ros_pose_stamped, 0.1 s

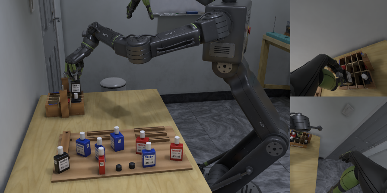R 425 52 385, 0 0 -100, 100 0 0, 96, tips 15 -12 123, 21 106 124, 4 106 125, -13 107 122, -28 104 102. L 612 355 154, 1 2 -100, -62 -78 -2, 8, tips 15 -35 124, 23 -58 125, 6 -58 125, -10 -43 56, -22 -42 51. Base. Camera -165 1526 611, 33 -87 -37, -93 -36 0
right_pose: {position: {x: 0.4246, y: 0.0515, z: 0.3854}, orientation: {x: 0.707, y: 0.707, z: -0.001, w: 0.000}}
right_gripper: {position: 0.0960}
right_thumb: {thumb_x: 0.0150, thumb_y: -0.0120, thumb_z: 0.1231}
right_index: {index_x: 0.0211, index_y: 0.1057, index_z: 0.1242}
right_middle: {middle_x: 0.0040, middle_y: 0.1063, middle_z: 0.1253}
right_ring: {ring_x: -0.0125, ring_y: 0.1067, ring_z: 0.1216}
right_little: {little_x: -0.0281, little_y: 0.1044, little_z: 0.1022}
left_pose: {position: {x: 0.6121, y: 0.3546, z: 0.1545}, orientation: {x: -0.944, y: 0.329, z: 0.000, w: 0.011}}
left_gripper: {position: 0.0080}
left_thumb: {thumb_x: 0.0153, thumb_y: -0.0346, thumb_z: 0.1240}
left_index: {index_x: 0.0235, index_y: -0.0575, index_z: 0.1250}
left_middle: {middle_x: 0.0058, middle_y: -0.0578, middle_z: 0.1249}
left_ring: {ring_x: -0.0101, ring_y: -0.0430, ring_z: 0.0559}
left_little: {little_x: -0.0219, little_y: -0.0420, little_z: 0.0511}
base: {forward: 0.0000, left: 0.0000, turn_left: 0.000}

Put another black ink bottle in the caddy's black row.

right_pose: {position: {x: 0.4238, y: 0.0522, z: 0.3856}, orientation: {x: 0.707, y: 0.707, z: -0.001, w: 0.000}}
right_thumb: {thumb_x: 0.0149, thumb_y: -0.0120, thumb_z: 0.1231}
left_pose: {position: {x: 0.6111, y: 0.3550, z: 0.1450}, orientation: {x: -0.943, y: 0.331, z: -0.002, w: 0.012}}
left_gripper: {position: 0.0000}
left_thumb: {thumb_x: 0.0164, thumb_y: -0.0441, thumb_z: 0.1211}
left_index: {index_x: 0.0225, index_y: -0.0525, index_z: 0.1235}
left_middle: {middle_x: 0.0057, middle_y: -0.0532, middle_z: 0.1231}
left_ring: {ring_x: -0.0104, ring_y: -0.0424, ring_z: 0.0560}
left_little: {little_x: -0.0211, little_y: -0.0412, little_z: 0.0510}
base: {forward: 0.0001, left: 0.0000, turn_left: 0.000}
